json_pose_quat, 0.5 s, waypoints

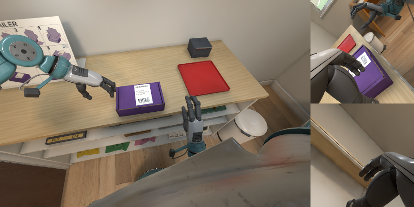R 332 -226 141, 97 -25 0, -2 -6 100, 57, tips 15 11 125, 21 83 125, 4 83 125. L 488 60 156, 5 -1 -100, 20 98 0, 67, tips 15 -6 125, 22 -88 126, 4 -88 125. Base. Camera 156 -27 528, 49 -21 -85, -39 -92 0
{"right": {"position": [0.332, -0.226, 0.141], "rotation": [0.546, 0.572, 0.415, 0.450], "gripper": 0.057, "thumb": [0.015, 0.011, 0.125], "index": [0.021, 0.083, 0.125], "middle": [0.004, 0.083, 0.125]}, "left": {"position": [0.488, 0.060, 0.156], "rotation": [0.027, 0.099, 0.995, -0.003], "gripper": 0.067, "thumb": [0.015, -0.006, 0.125], "index": [0.022, -0.088, 0.126], "middle": [0.004, -0.088, 0.125]}, "base": [0.000, 0.000, 0.000]}

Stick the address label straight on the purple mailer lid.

{"done": true}
